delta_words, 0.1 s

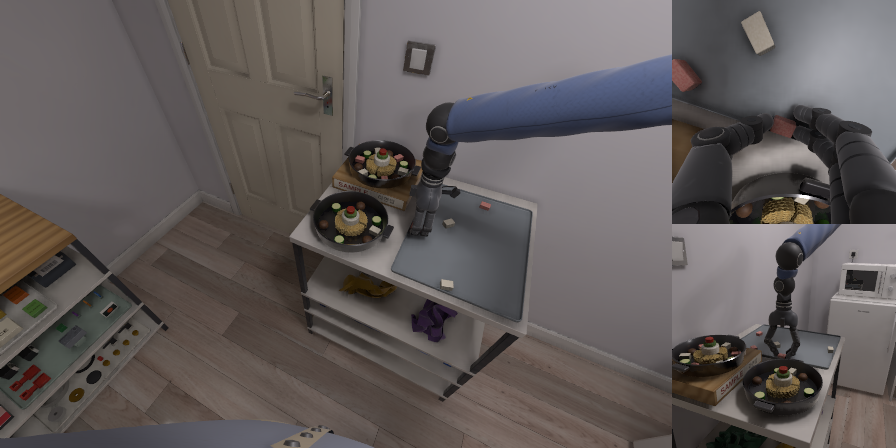R 260 710 632, 1 100 0, -17 1 -99, 26, tips 0 -26 177, 15 22 178, -15 24 178. Camera 738, 0 75 67, 100 0 0

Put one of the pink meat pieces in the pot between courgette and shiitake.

R right 0 close 1t500499500i500495500m500501500
